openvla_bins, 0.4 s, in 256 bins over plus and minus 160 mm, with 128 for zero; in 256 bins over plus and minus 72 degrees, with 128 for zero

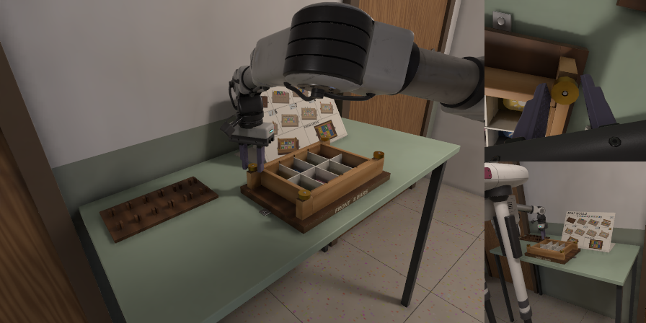R 29 12 797, 7 89 44, -88 -16 45, 35. Base. Camera 445, -7 -90 -44

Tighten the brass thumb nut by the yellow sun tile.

128 128 128 127 111 119 30 128 128 128
